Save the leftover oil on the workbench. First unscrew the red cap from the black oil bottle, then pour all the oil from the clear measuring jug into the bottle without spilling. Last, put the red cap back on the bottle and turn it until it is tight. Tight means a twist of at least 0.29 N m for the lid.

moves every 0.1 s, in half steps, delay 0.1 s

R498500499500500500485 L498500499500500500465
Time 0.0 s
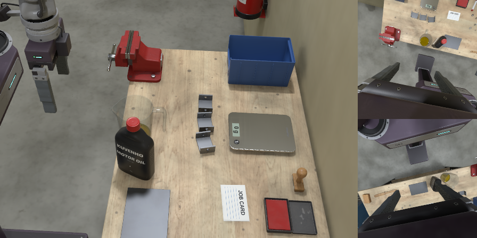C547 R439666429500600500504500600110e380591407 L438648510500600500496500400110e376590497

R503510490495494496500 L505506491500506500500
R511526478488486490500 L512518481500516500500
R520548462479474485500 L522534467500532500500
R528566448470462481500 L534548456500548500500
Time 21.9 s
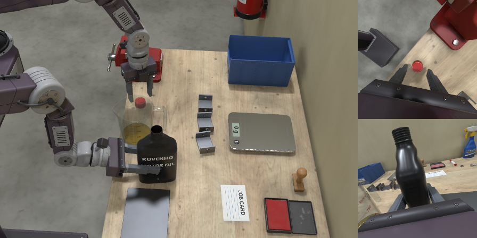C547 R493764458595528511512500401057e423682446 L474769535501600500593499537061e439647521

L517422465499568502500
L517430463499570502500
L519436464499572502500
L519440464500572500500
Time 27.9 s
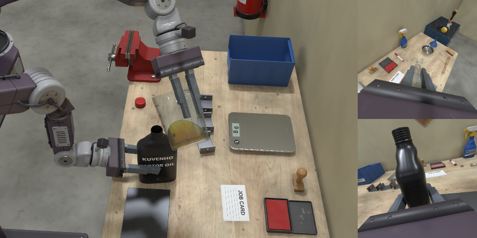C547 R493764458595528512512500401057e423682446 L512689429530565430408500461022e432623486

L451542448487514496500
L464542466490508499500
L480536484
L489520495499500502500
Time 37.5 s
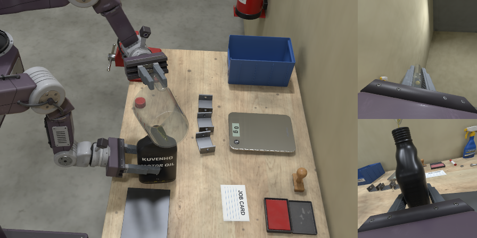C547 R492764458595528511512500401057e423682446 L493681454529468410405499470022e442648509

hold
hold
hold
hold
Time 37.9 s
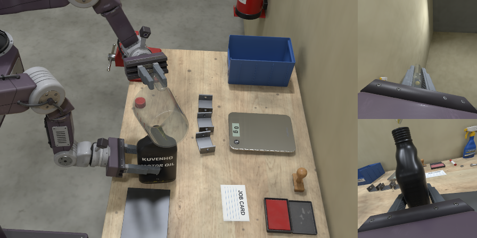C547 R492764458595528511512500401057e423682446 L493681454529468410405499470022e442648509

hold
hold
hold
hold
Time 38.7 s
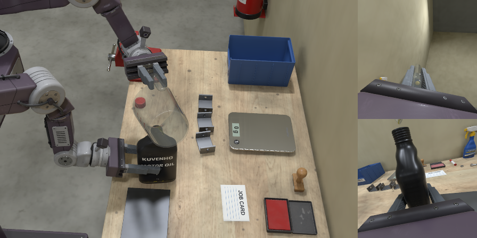C547 R492764458595528511512500401057e423682446 L493681454529468410405499470022e442648509

hold
hold
hold
hold
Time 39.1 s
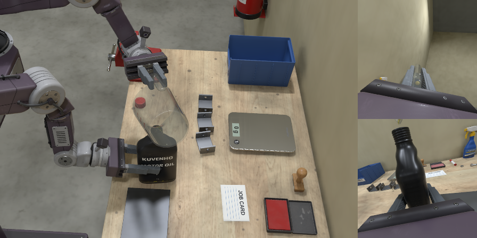C547 R492764458595528511512500401057e423682446 L493681454529468410405499470022e442648509

hold
hold
hold
hold
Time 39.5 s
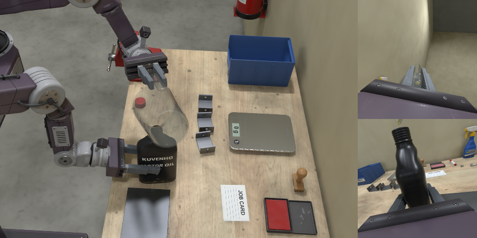C547 R492764458595528512512500401057e423682446 L493681454529468410405499470022e442648509

hold
hold
hold
hold
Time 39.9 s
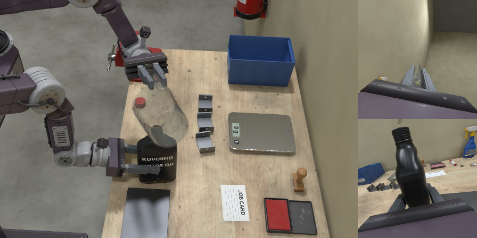C547 R492764458595528512512500401057e423682446 L493681454529468410405499470022e442648509

hold
hold
hold
hold
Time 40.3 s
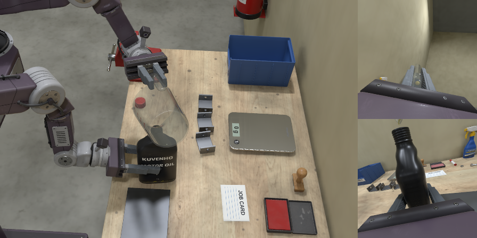C547 R492764458595528512512500401057e423682446 L493681454529468410405499470022e442648509

hold
hold
hold
hold
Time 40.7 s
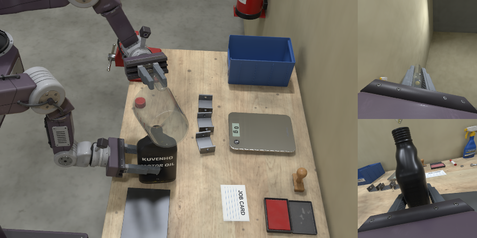C547 R492764458595528512512500401057e423682446 L493681454529468410405499470022e442648509

hold
hold
hold
hold
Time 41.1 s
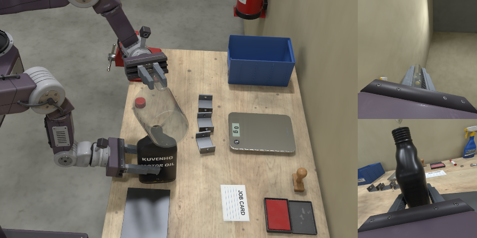C547 R492764458595528512512500401057e423682446 L493681454529468410405499470022e442648509

hold
hold
hold
hold
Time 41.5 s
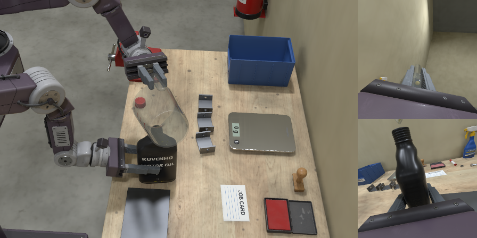C547 R492764458595528512512500401057e423682446 L493681454529468410405499470022e442648509

hold
hold
hold
hold
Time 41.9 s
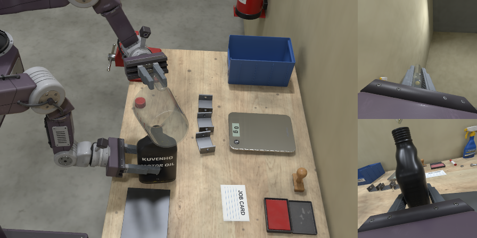C547 R492764458595528512512500401057e423682446 L493681454529468410405499470022e442648509

hold
hold
hold
hold
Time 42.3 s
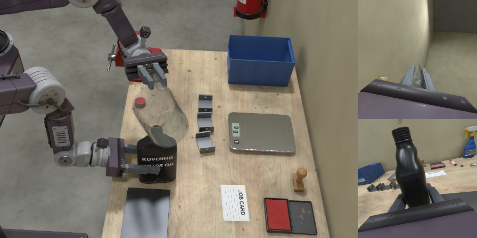C547 R492764458595528512512500401057e423682446 L493681454529468410405499470022e442648509

hold
hold
hold
hold
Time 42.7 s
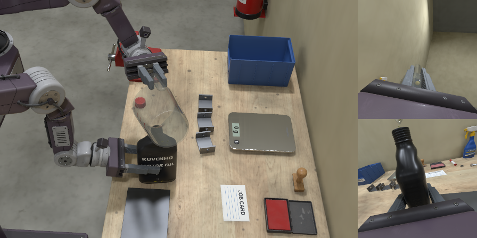C547 R492764458595528512512500401057e423682446 L493681454529468410405499470022e442648509

hold
hold
hold
hold
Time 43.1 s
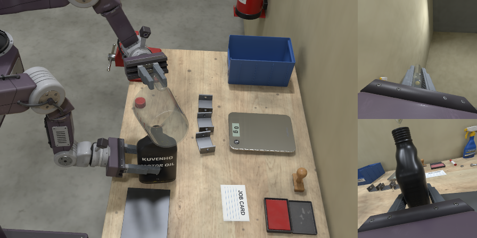C547 R492764458595528512512500401057e423682446 L493681454529468410405499470022e442648509

hold
hold
hold
hold
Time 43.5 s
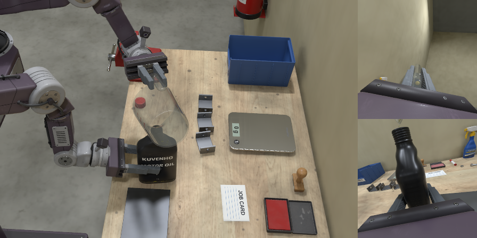C547 R492764458595528512512500401057e423682446 L493681454529468410405499470022e442648509

L498498493502500499500
L504500478511500503500
L510502459523500507500
L514508439534500510500
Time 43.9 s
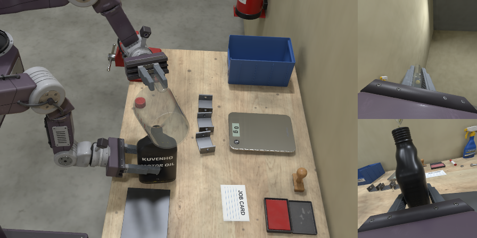C547 R493764458595528511512500401057e423682446 L494682451529474408405499470022e441643507

L517516430542500513500
L517522430546500514500
L518528434546500514500
L516532438545500516500
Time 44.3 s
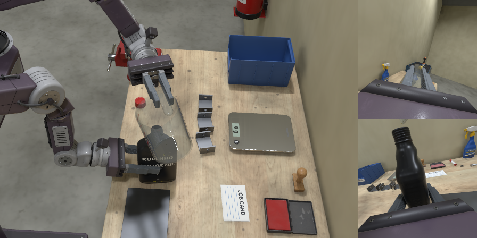C547 R493764458595528511512500401057e423682446 L498686437530506405404500470022e438631498

L516534440546500514500
L515536444546498514500
L514536448546498514500
L513520458540500512500
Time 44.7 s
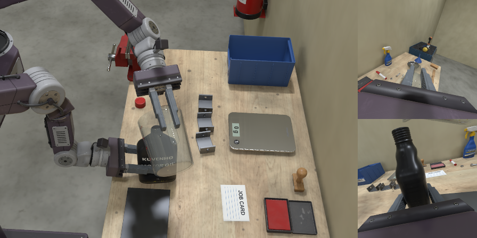C547 R493764458595528511512500401057e423682446 L502694424527540413405499470022e434626488

L514500475535498508500
L528472512527492506500
L543450551521486506500
L556454579520478508500
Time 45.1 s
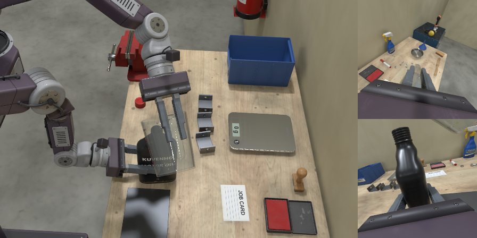C547 R493764457595528512512500401057e423682446 L508692423526562426406500467022e433624485

L559474595522470511500
L556494605523464513500
L547512608527462514500
L530530609528460517500
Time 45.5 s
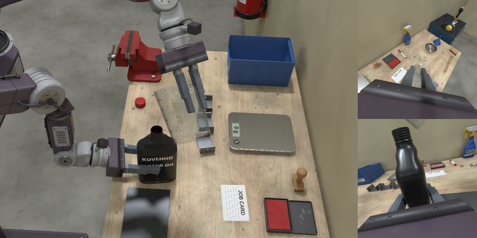C547 R492764457595528511512500401057e423682446 L520688444534576444415499447022e435626489

L511546608525456520500
L494558603524454524500
L478566596524454526500
L465574588521454527500
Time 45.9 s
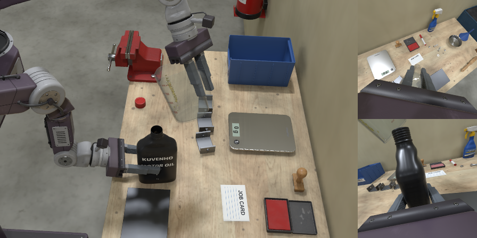C547 R493764457595528511512500401057e423682446 L523698466535589471436499423022e436628491

L455580580518454530500
L447584572516454532500
L443586566514456531500
L439590559510456530500
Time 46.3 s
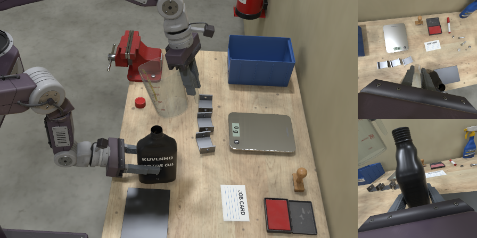C547 R492764457595528511512500401057e423682446 L515715483522597491466499406022e438633493

L438592554507458527500
L438594548505462525500
L442594541502464521500
L452594534500468513500
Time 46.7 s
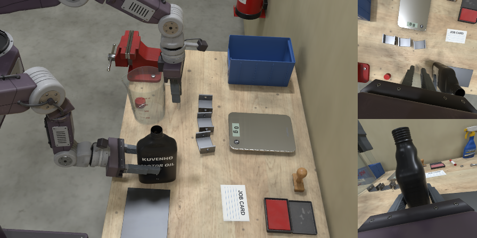C547 R492764457595528511512500401057e423682446 L503736495504600499496499400022e442642496

L463592526500474506500
L472582517501484502500
L481566509
L491550503500498500500
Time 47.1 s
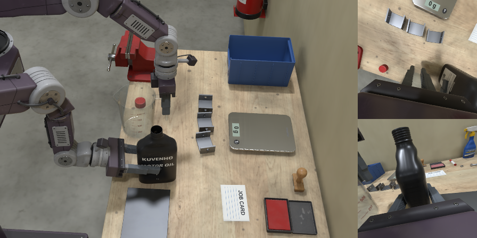C547 R492764458595528511512500401057e423682446 L496755500500600500512500401022e444651498

L496536501
L496528499
L497522497
L495512496
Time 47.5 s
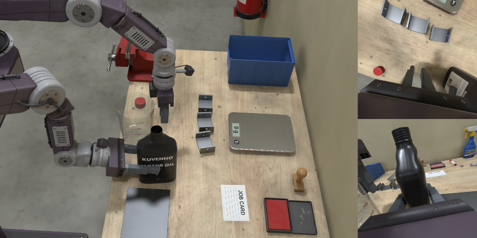C547 R492764458595528511512500401057e423682446 L496764500500600499513499401022e444657499

L496504499502500501538
L496500499
hold
hold
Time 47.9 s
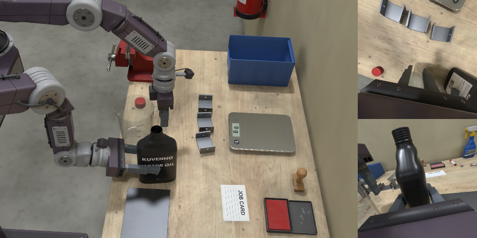C547 R492764458595528511512500401057e423682446 L495765500500600500513500401060e444658498

L498494499
L499478498
L497458497
L499438498
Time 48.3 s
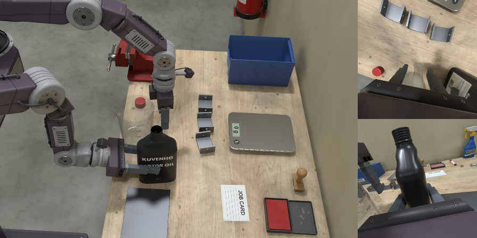C547 R493764458595528511512500401057e423682446 L495762500500600500513500401060e444654498

L498424499
L496416501500492500500
L492418506499480502500
L479430527499460502500
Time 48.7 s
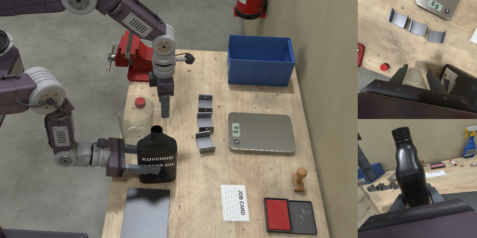C547 R493764458595528512512500401057e423682446 L495746501500600500517500401060e441641499

L467448548500442500505
L461476559500432500500
L461500559499428502500
L462516556499428502500
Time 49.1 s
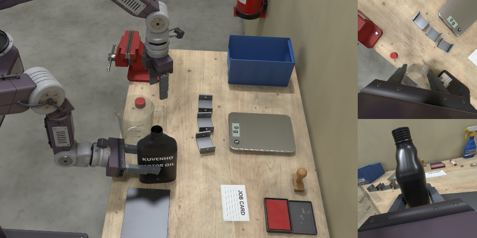C547 R493764458595528512512500401057e423682446 L489738511501600500557499418065e437631506

L464522552502428501500
L467528548502428501500
L468530545502430501500
L471536541500430500500
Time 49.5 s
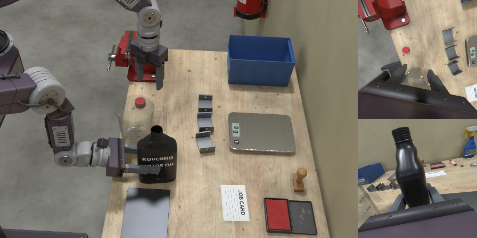C547 R493764458595528511512500401057e423682446 L482744522500600500591500459065e436632512

L471540541500430500500
L471546539502428501500
L472554538502430501500
L478562533502436499500
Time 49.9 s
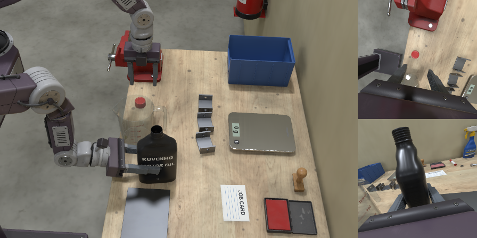C547 R493764458595528511512500401057e423682446 L476754531500600499599500510065e437638519

L482564526502442499500
L487552515501458498500
L492536506500474500500
L496518501500488500500
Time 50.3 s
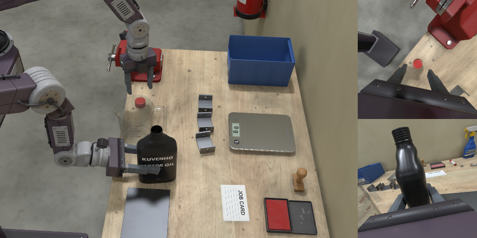C547 R492764458595528511512500401057e423682446 L473766537500600499589500546065e438647523

hold
L499498498502500499500
hold
hold
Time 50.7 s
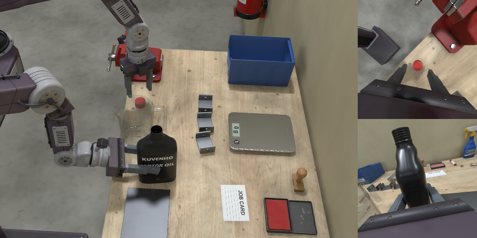C547 R492764458595528511512500401057e423682446 L473768537500600500587500549065e438648523

L499510498
L499524498
L499534498
L499536498
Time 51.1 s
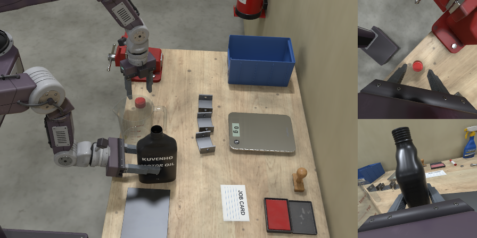C547 R492764458595528512512500401057e423682446 L473772537500600500587500549065e439652523

L499538498
L499536498
L497532497
L497526497501500498460
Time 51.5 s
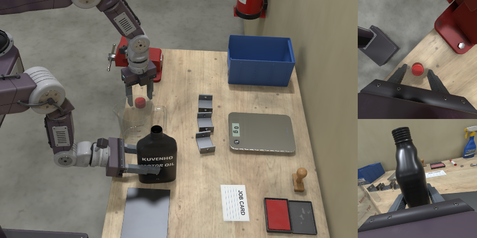C547 R492764458595528512512500401057e423682446 L473780536500600500587500549065e440660523

L498512499501500498460
L498502499500500500460
L498498499500500500490
L499494498500500500490
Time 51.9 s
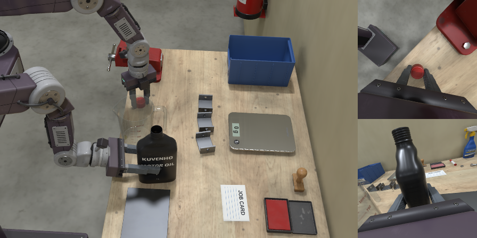C547 R492764458595528512512500401057e423682446 L473783537500600500587500549039e440662523

L499478498500500500490
L499458498
L498434493500498500500
L500414487500496500500
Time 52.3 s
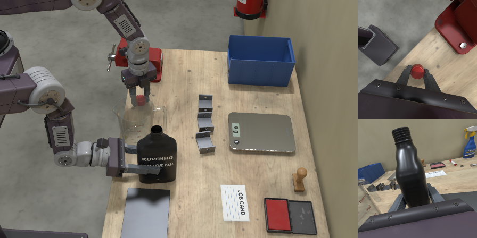C547 R493764458595528511512500401057e423682446 L473777536500600500587500549039e439654523

L503396476500494500500
L504386466499494502500
L506384458499492502500
R497498497 L508386452499492502500
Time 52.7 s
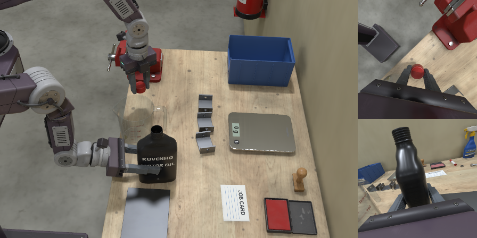C547 R493764458595528511512500401057e423682446 L475755531501600501585499553039e436634517

L510388447499492502500
L511390443498490501500
L511394436498490501500
L512396431499490502500
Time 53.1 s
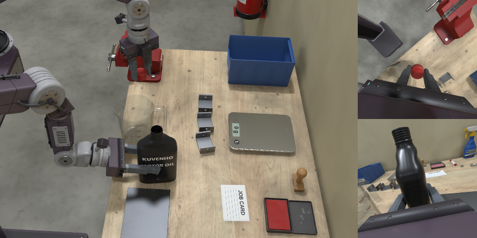C547 R493764458595528512512500401057e423682446 L477732520501600500581499558039e429619508

L515402423499490502500
L516406419499490502500
L518412413499488502500
L518420405498488501500
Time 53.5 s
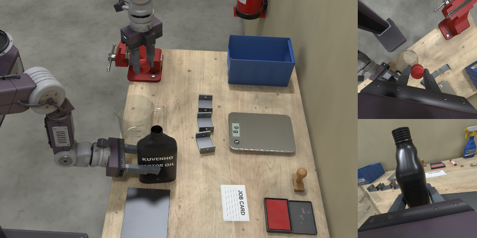C547 R493764458595528512512500401057e423682446 L481711504500600501577499564039e424612499

L521434396498490499500
L523452390500490500500
L524478384500490500500
L525504382498492499500
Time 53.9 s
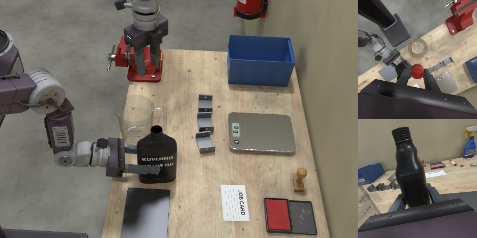C547 R492764458595528512512500401057e423682446 L486699483500600501571499570039e426614488

L523538390498492499500
L518564405498492499500
L512580433498494499500
L509584457499494498500
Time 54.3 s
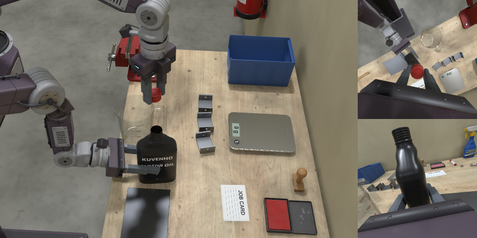C547 R492764457595528512512500401057e423682446 L491708461499600501567500574039e432626478

L502572478
L499554489
L497538495
L499526498
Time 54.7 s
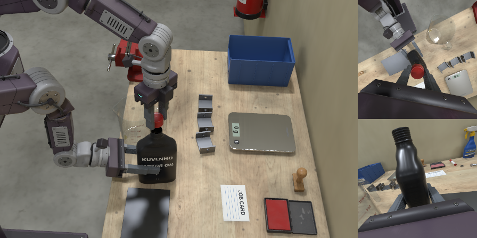C547 R492764457595528512512500401057e423682446 L492722457500600500566500576039e435632476

L498514499
hold
hold
hold
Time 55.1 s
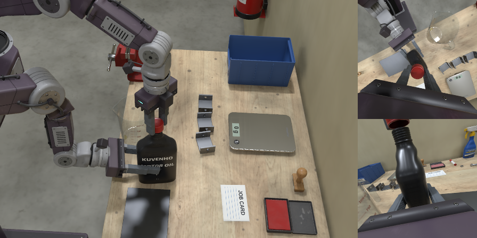C547 R492764457595528512512500401057e423682446 L492725457500600500565500576039e435633476

L498506499
L498516499
L498518499
L498518499
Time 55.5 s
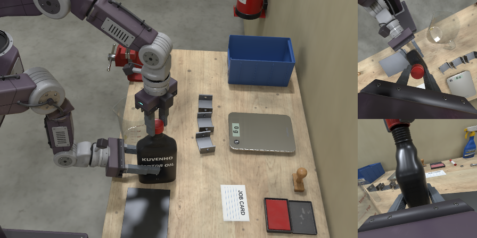C547 R492764457595528512512500401057e423682446 L492727457500600500565500576039e436634475

L498522499
L498528499500502500500
L499512498500516500500
L499502498499534498500
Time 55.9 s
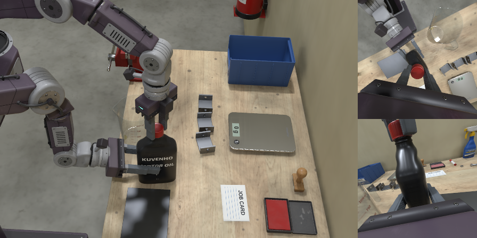C547 R493764457595528512512500401057e423682446 L492731457500600500567500574039e437637475

L498502499498558499500
L498502499499580502500
L499502498499594502500
L498502499498602499500
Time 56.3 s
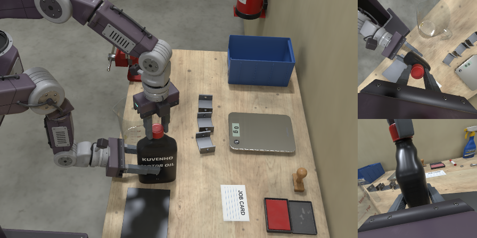C547 R493764457595528512512500401057e423682446 L492731457500600500593500536039e437636475

L498502499498604499500
L498502499499604502500
L498502499500606500500
L498502499500606500500
